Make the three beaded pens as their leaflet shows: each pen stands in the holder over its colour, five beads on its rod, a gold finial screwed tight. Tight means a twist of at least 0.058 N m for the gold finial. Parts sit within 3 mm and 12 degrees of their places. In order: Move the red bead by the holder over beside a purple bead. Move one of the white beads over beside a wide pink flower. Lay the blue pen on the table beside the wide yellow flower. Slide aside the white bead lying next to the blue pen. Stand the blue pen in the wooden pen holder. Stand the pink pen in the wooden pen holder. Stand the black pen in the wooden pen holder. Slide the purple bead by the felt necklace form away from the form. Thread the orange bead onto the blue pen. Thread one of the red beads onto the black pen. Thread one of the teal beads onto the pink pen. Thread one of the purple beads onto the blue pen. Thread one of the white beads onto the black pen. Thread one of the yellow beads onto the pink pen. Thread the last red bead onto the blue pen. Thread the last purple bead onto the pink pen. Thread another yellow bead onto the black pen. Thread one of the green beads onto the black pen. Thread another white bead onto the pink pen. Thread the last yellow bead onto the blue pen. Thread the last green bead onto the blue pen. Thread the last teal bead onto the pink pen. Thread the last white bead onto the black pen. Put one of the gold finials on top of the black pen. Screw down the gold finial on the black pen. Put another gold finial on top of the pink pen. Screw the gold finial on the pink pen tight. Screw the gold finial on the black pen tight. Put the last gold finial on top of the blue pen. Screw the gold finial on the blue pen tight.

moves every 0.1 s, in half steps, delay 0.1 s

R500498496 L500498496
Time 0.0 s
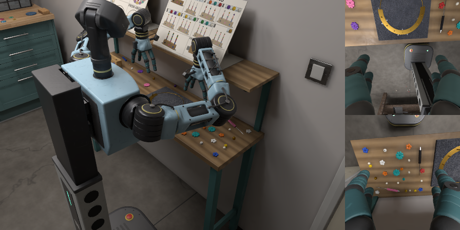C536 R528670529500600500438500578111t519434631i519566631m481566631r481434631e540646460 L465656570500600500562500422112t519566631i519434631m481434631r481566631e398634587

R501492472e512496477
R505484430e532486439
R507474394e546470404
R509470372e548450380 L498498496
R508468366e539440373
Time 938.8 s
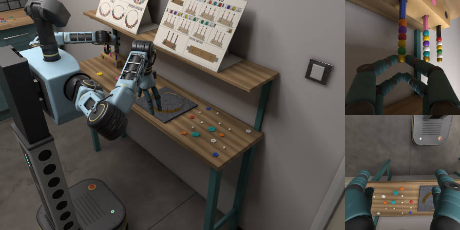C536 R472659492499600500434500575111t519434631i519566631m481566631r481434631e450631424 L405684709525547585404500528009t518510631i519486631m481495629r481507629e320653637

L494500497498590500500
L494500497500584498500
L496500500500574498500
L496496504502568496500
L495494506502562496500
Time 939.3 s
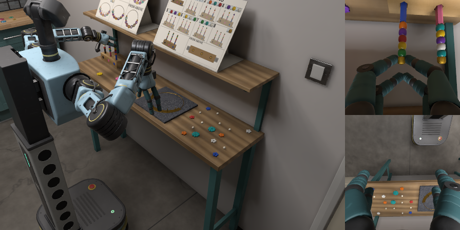C536 R472659492500600500434500575111t519434631i519566631m481566631r481434631e451631424 L406685708563549560431500573008t518510631i519486631m481495629r481507629e309650632

L495494506502560496500
L497494506502562498500
L502494504500574498500
L504492502500578496500
L504492498501558494500
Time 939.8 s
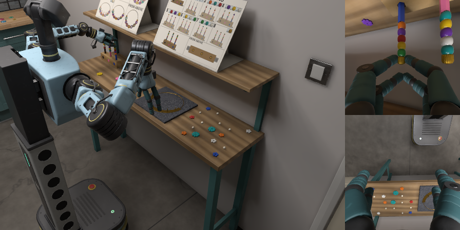C536 R472659492500600500434500575111t519434631i519566631m481566631r481434631e450631424 L405684709585549521476500597008t518510631i519486631m481495629r481507629e315652635

L502494496503532494500t500495498i500509497m500504498r500496498
L501494494502512496500t500499500i500502500m500501500r500499500
Lt500502500i500499500m500498500r500502500
Lt500504500i500497500m500496500r500504500
Lt500508499i500494499m500492500r500507500
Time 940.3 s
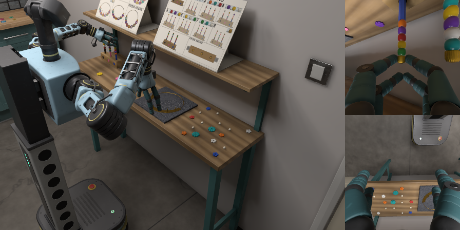C536 R472659492500600500434500575111t519434631i519566631m481566631r481434631e450631424 L406683708588547509490500600013t519512631i519484631m481493629r481509629e320654637

Lt500510499i500491499m500488501r500509501
Lt500507500i500495500m500489502r500508502
Li500500501r500506502
Lm500496501
Li500502500
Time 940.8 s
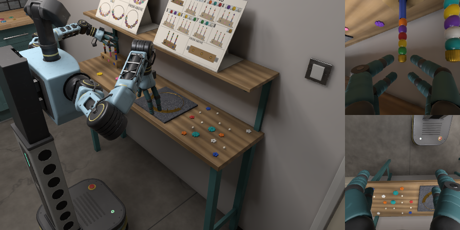C536 R472659492500600500434500575111t519434631i519566631m481566631r481434631e450631424 L406683708588547509490500600027t519521631i519479631m481481631r481519631e320654637

Lt500499500m500498500r500502500
hold
Lr500501500
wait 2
L496500498500476502500
L492502497500444502500
L491502493500422502500
L493496487500422498500
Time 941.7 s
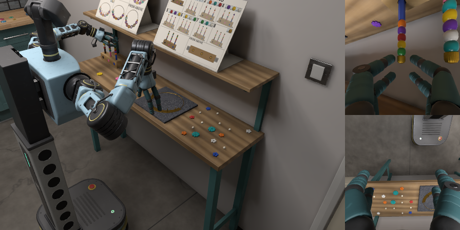C536 R472659492500600500434500575111t519434631i519566631m481566631r481434631e450631424 L406684709585548519479500598025t519520631i519480631m481479631r481521631e316653635

L499492486502432496500
L505492488501440494500
L507494491500438496500
L505494494502424498500
L504490498504408498500
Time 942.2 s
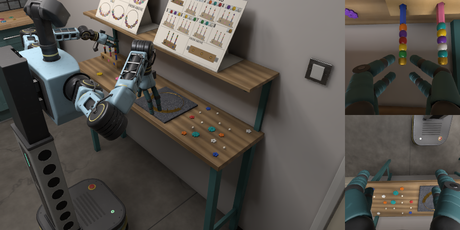C536 R472659492500600500434500575111t519434631i519566631m481566631r481434631e451631424 L405685708563549560431500573025t519520631i519480631m481479631r481521631e308649632

L503488506506392497500e592522540
L505486509506388497500t500496500i500505500m500504500r500495500e622534543
L504488504506416497500e603534531
L500492500504450498500t500496500m500504500
Lt500496500i500505500m500504500r500495500
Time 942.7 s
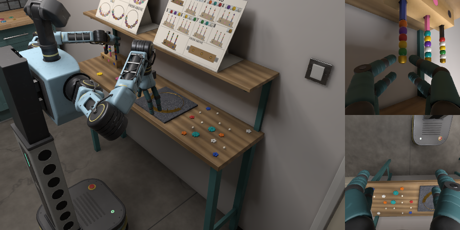C536 R472659492500600500434500575111t519434631i519566631m481566631r481434631e451632424 L405684709518547586402500520019t519518631i519482631m481481631r481518631e323654638

Lt500496500i500505500m500504500r500495500
Lt500496500m500504500
Lt500500501i500499500m500504500r500496500
Lt500501500m500504500
Lt500498499i500504498m500501499r500498499
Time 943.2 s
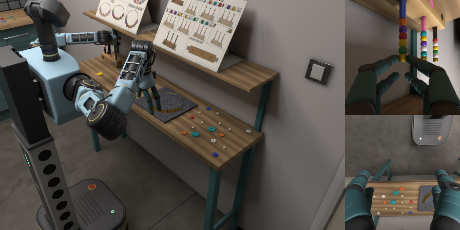C536 R472659492500600500434500575111t519434631i519566631m481566631r481434631e450631424 L405683709510547588401500511012t519514631i519486631m481487631r481512631e326655638

Lt500493498i500510497m500506498r500493498
Lt500490497i500515495m500510496r500489495
Lt500491496i500514495m500510496r500490495
L498498498500504500500t500491496i500514494r500492496
L498500498500530500500m500507497
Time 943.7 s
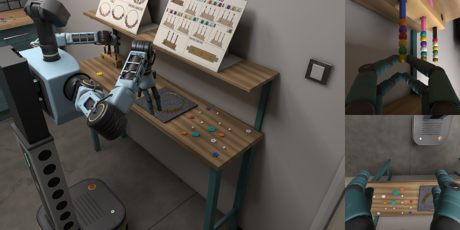C536 R472659492500600500434500575111t519434631i519566631m481566631r481434631e450631424 L405684709509547588401500510008t519512631i519488631m481493629r481505629e326656638

L496500498498560500500t500494498i500510496m500503499r500497499
L494500495498582500500t500495498i500509497m500502499r500498499
L492500495498592500500i500510497m500503499r500497499
L494500497500588500500t500493498i500512496m500505498r500495498
L496500500500580498500i500513494m500506497r500494497
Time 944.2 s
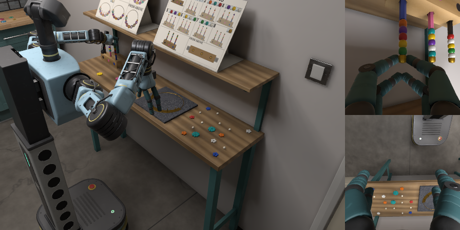C536 R472659492500600500434500575111t519434631i519566631m481566631r481434631e450631424 L405684709546549574415500553008t518512630i519488631m481493629r481506629e311651633

L496496502500572496500t500492497i500514494m500507497r500493497
L494494503502564496500
L491492505502560496500i500512495
L494492503502560496500
L496492504500572498500
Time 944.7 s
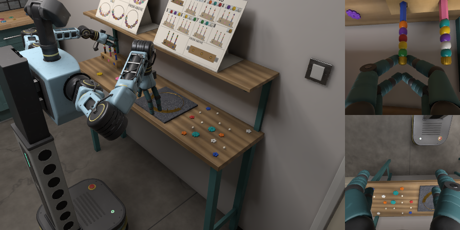C536 R472659492499600500434500575111t519434631i519566631m481566631r481434631e450631424 L406685709573549547446500584006t518511630i519489631m481493629r481505629e308650632

L500490504502580496500
L500490500503566494500i500515493
Lt500496498i500511495m500505497r500494497
L498492496500518496500t500498499i500504498m500502499r500498499
Lt500501500i500498500m500499500r500501500
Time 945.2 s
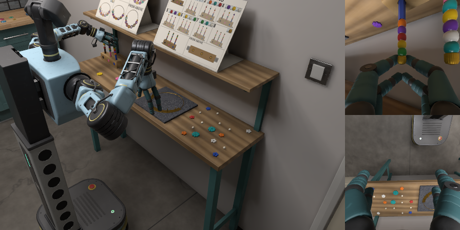C536 R472659492500600500434500575111t519434631i519566631m481566631r481434631e450631424 L406684709588547510488500599004t518510630i519490631m481493629r481505629e320655637

L496494496t500503500i500495501m500497500r500503500
Lt500505500i500494500m500495500r500505500
Lt500510500i500490500m500491501r500511501
Lt500509501m500491502r500511502
Lt500505501i500496500m500492502r500509502
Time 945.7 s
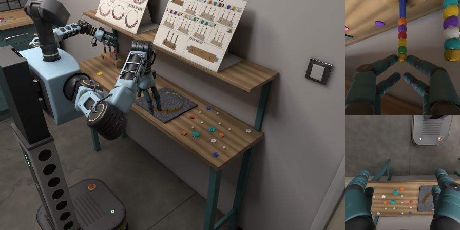C536 R472659492500600500434500575111t519434631i519566631m481566631r481434631e450631424 L406683709588547509490501599017t518516630i519483631m481488629r481511629e321655637

Lr500506501
hold
Lm500498500
hold
hold
L492502497502466502500
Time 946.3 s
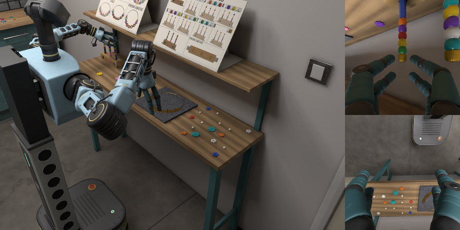C536 R472659492500600500434500575111t519434631i519566631m481566631r481434631e450631424 L406683709588547509490501599026t518521631i519479631m481479631r481520631e321655637

L486504495502432502500
L483502488502418500500
L490494483502424496500
L500492484503436494500
L507492489501442494500
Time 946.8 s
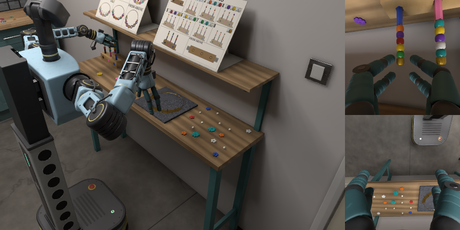C536 R472659492500600500434500575111t519434631i519566631m481566631r481434631e450631424 L403685709575549545449499586026t518521631i519479631m481479631r481521631e308650632

L509496493500434496500
L506494497502418498500
L504490500504402498500e561516530
L503486506506390497500
L503486506506396497500t500495500i500505500m500505500r500495500
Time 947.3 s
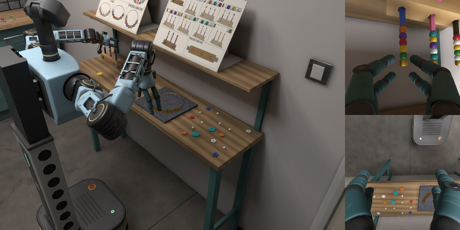C536 R472659492500600500434500575111t519434631i519566631m481566631r481434631e451631424 L404685708542549576412500548026t518521631i519479631m481479631r481521631e310651633

L502490502506426499500e594530528
Lt500495500i500505500r500495500e555520514
Lt500495500i500505500m500505500r500495500
L494498499500494500500t500495500i500505500m500504500r500495500
Lt500495500i500505500m500505500r500495500
